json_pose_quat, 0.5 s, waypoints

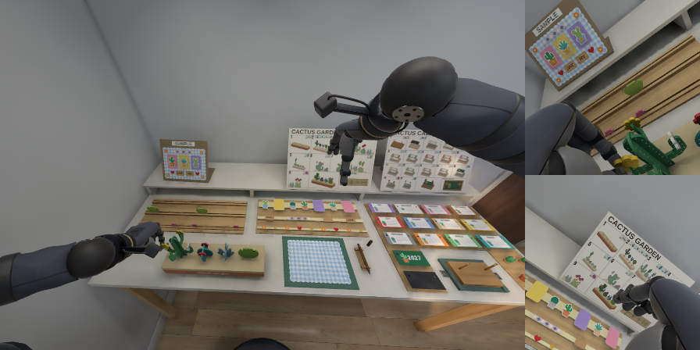R 486 -150 468, 0 0 -100, 100 0 0, 96, tips 15 -12 123, 21 106 124, 4 106 125, -13 107 122, -28 104 102. L 378 352 193, 7 0 -100, -99 -12 -7, 0, tips 15 -41 124, 16 -55 125, 7 -45 64, -10 -41 57, -22 -41 52. Base. Head 5 41. Camera 133 6 728, 75 6 -66, 8 -100 0
{"right": {"position": [0.486, -0.150, 0.468], "rotation": [0.000, -0.707, -0.707, 0.000], "gripper": 0.096, "thumb": [0.015, -0.012, 0.123], "index": [0.021, 0.106, 0.124], "middle": [0.004, 0.106, 0.125], "ring": [-0.013, 0.107, 0.122], "little": [-0.028, 0.104, 0.102]}, "left": {"position": [0.378, 0.352, 0.193], "rotation": [0.021, -0.749, 0.662, -0.027], "gripper": 0.000, "thumb": [0.015, -0.041, 0.124], "index": [0.016, -0.055, 0.125], "middle": [0.007, -0.045, 0.064], "ring": [-0.010, -0.041, 0.057], "little": [-0.022, -0.041, 0.052]}, "base": [0.000, 0.000, 0.000], "head": [0.080, 0.719]}

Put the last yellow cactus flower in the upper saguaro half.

{"right": {"position": [0.487, -0.149, 0.467]}, "left": {"position": [0.373, 0.346, 0.178], "rotation": [0.019, -0.748, 0.663, -0.025], "thumb": [0.016, -0.047, 0.122], "index": [0.017, -0.050, 0.124], "little": [-0.021, -0.040, 0.052]}, "head": [0.082, 0.721]}
